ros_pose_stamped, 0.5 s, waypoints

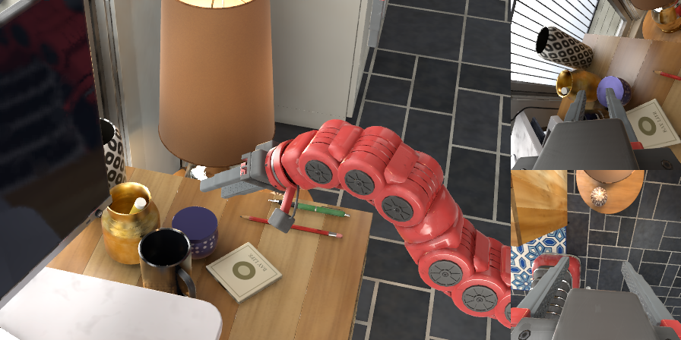R 617 -354 205, 0 0 -100, 0 -100 0, 80. L 795 48 144, 72 -20 -66, -67 -44 -60, 30. Camera 547 917 1063, 15 -70 -70, -97 -24 2
right_pose: {position: {x: 0.6169, y: -0.3545, z: 0.2054}, orientation: {x: -1.000, y: 0.001, z: 0.001, w: 0.002}}
right_gripper: {position: 0.0800}
left_pose: {position: {x: 0.7946, y: 0.0483, z: 0.1442}, orientation: {x: -0.754, y: 0.513, z: -0.388, w: 0.133}}
left_gripper: {position: 0.0297}

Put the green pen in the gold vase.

right_pose: {position: {x: 0.6169, y: -0.3543, z: 0.2055}, orientation: {x: -1.000, y: 0.001, z: 0.000, w: 0.001}}
left_pose: {position: {x: 0.7110, y: -0.0167, z: 0.1219}, orientation: {x: -0.460, y: 0.804, z: -0.256, w: 0.277}}
